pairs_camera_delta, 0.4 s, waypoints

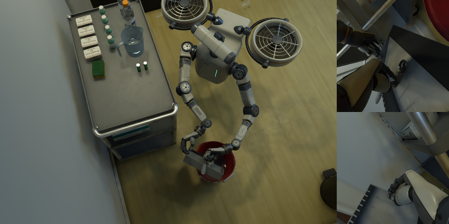R 113 248 1840, -11 97 -21, -99 -9 13, 0, tips 15 38 124, 21 51 124, 9 52 124, -13 54 121, -27 50 109. L 236 326 1835, -47 83 -30, 88 44 -18, 0, tips 15 -38 125, 16 -56 126, 6 -44 74, -10 -40 66, -21 -39 60. Camera 2300, -2 -36 -93

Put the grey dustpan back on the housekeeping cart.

R: position x=+1 y=-1 z=+2 rotation rx=-0.4 ry=+0.5 rz=-0.7 thumb thumb_x=+8 thumb_y=+33 thumb_z=-17 index index_x=+0 index_y=-6 index_z=-2 middle middle_x=-4 middle_y=-13 middle_z=-8 ring ring_x=+1 ring_y=-7 ring_z=-3 little little_x=+1 little_y=-2 little_z=-1 | L: position x=+1 y=+0 z=+2 rotation rx=-0.1 ry=+0.0 rz=-0.1 grip=+1 thumb thumb_x=+1 thumb_y=-3 thumb_z=+0 index index_x=+0 index_y=+3 index_z=-1 middle middle_x=+0 middle_y=+0 middle_z=+0 ring ring_x=+0 ring_y=+0 ring_z=+0 little little_x=+1 little_y=+0 little_z=+0
